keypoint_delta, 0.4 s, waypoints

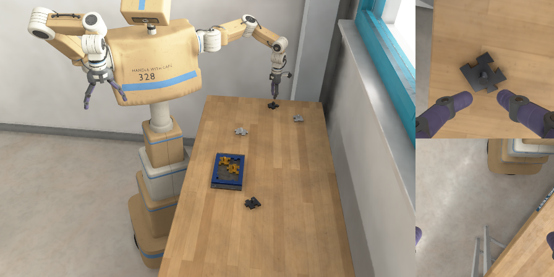R -402 749 1190, 0 100 0, 93 0 37, 126, tips 0 -74 146, 0 74 147. L 372 1104 1813, 0 100 0, 8 0 -100, 24, tips 0 21 146, 0 -20 146. Base. Camera 1186, -1 62 79, 100 1 0

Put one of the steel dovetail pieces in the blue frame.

R500500500500500500500500500 L502501504501500505500500495t500500499i500501500 B500500500
